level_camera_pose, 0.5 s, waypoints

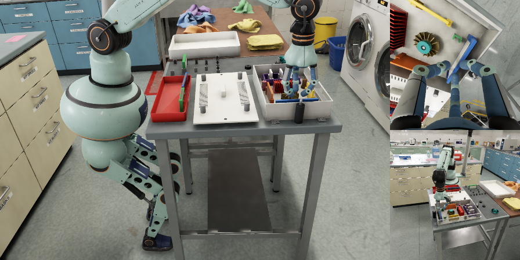R 282 438 871, 0 100 0, -8 0 -100, 23, tips 0 -19 147, 17 9 147, -18 10 148. Base. Camera 513, -4 54 84, 100 7 0
R571609468500600500492500400023t500500500i500500500m500500500 B500500500

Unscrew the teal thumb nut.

R571605478500600501420501441040t500491500i507505500m493504499
